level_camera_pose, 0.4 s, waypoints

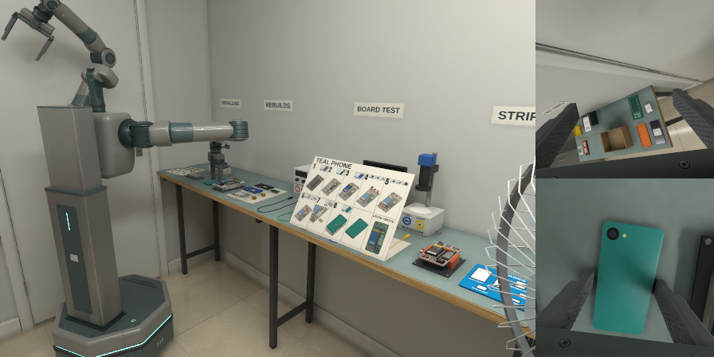R -304 511 1861, 0 100 0, 58 0 -81, 83. L -1136 -194 1589, -67 75 5, 69 59 42, 128. Base. Camera 1345, 0 26 97, 100 0 0
R424628715500600500558500419083 L216451647433575505569559542128 B500500500

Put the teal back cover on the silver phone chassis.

R424628715500600500558500419077
